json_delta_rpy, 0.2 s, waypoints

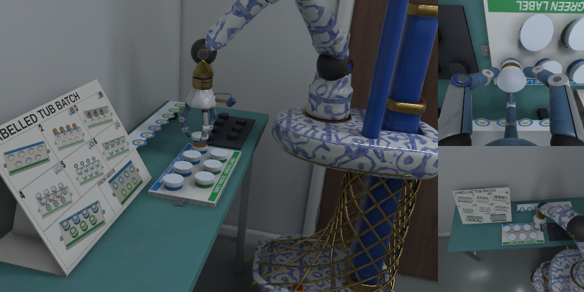R 442 202 70, 0 0 -100, 55 84 0, 48, tips 0 -31 146, 28 16 146, -28 16 146. Base. Camera 192 1422 578, 14 -91 -40, -98 -18 6

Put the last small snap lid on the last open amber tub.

{"arm": {"position": {"x": -0.8, "y": -1.3, "z": -27.3}, "rotation": {"roll": -0.2, "pitch": 0.1, "yaw": -0.4}, "grip": 0.23, "thumb": {"thumb_x": 0.0, "thumb_y": 6.5, "thumb_z": -1.5}, "index": {"index_x": -8.9, "index_y": -4.7, "index_z": -2.8}, "middle": {"middle_x": 8.6, "middle_y": -4.1, "middle_z": -2.5}}, "base": {"forward": 0.0, "left": 0.2, "turn_left": 0.0}}
